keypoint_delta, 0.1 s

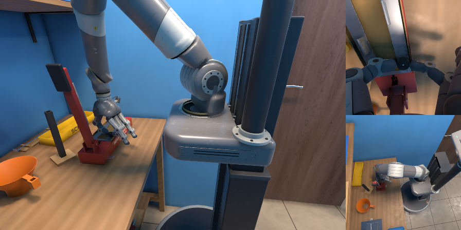R -293 432 713, 0 100 0, 93 0 -37, 26, tips 0 -26 157, 30 109 169, 0 23 160, -30 109 167. Base. Camera 511, 0 43 90, 100 1 0

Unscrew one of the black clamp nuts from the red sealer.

R500500500518500509481500490t500506498i500512491m500491496r500512492 B500500500
